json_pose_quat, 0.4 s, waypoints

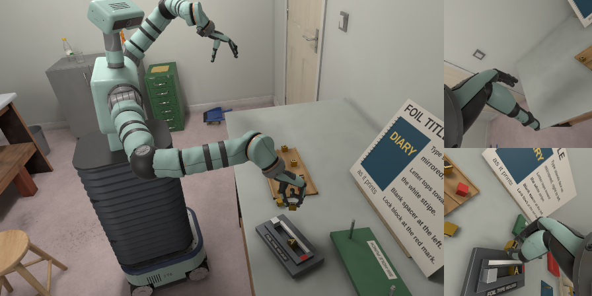R 452 -671 947, -9 -19 -98, 91 -41 -1, 8, tips 13 25 104, 13 54 105, 6 37 53. L 464 -53 1191, 0 0 -100, -100 0 0, 81, tips 13 10 103, 18 -89 104, 3 -90 105. Base. Camera 150 -1203 1554, 18 81 -56, 95 -28 -10
{"right": {"position": [0.452, -0.671, 0.947], "rotation": [0.053, 0.835, 0.541, -0.090], "gripper": 0.008, "thumb": [0.013, 0.025, 0.104], "index": [0.013, 0.054, 0.105], "middle": [0.006, 0.037, 0.053]}, "left": {"position": [0.464, -0.053, 1.191], "rotation": [0.000, 0.707, -0.707, -0.001], "gripper": 0.081, "thumb": [0.013, 0.010, 0.103], "index": [0.018, -0.089, 0.104], "middle": [0.003, -0.090, 0.105]}, "base": [0.000, 0.000, 0.000]}

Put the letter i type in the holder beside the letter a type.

{"right": {"position": [0.424, -0.741, 0.940], "rotation": [0.074, 0.703, 0.704, -0.074], "gripper": 0.000, "thumb": [0.014, 0.033, 0.102], "index": [0.014, 0.046, 0.103]}}
